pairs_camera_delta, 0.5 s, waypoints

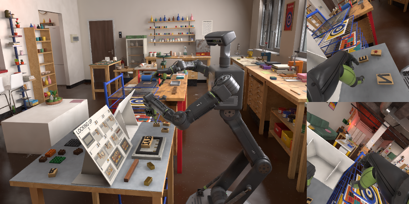R 19 -147 1820, -48 85 21, -88 -47 -11, 37, tips 15 11 124, 15 82 126, 6 44 74, -10 40 66, -22 40 59. L 11 123 1728, 21 93 31, 17 28 -94, 25, tips 15 -19 124, 15 -75 125, 6 -43 75, -10 -40 66, -22 -40 59. Base. Camera 657, -2 -96 -26

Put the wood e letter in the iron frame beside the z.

R: position x=+0 y=+0 z=+0 rotation rx=+0.0 ry=-0.1 rz=+0.1 grip=+1 thumb thumb_x=+0 thumb_y=+0 thumb_z=+0 index index_x=+0 index_y=+1 index_z=+0 middle middle_x=+0 middle_y=+0 middle_z=+0 ring ring_x=+0 ring_y=+0 ring_z=+0 little little_x=+1 little_y=+0 little_z=-1 | L: position x=+11 y=-8 z=+63 rotation rx=+1.0 ry=+14.8 rz=-0.4 grip=-1 thumb thumb_x=+0 thumb_y=+0 thumb_z=+0 index index_x=+0 index_y=+0 index_z=+0 middle middle_x=+0 middle_y=+0 middle_z=+0 ring ring_x=+0 ring_y=+0 ring_z=+0 little little_x=+0 little_y=+0 little_z=-1 | base forward=+0 left=+0 turn_left=+0.0
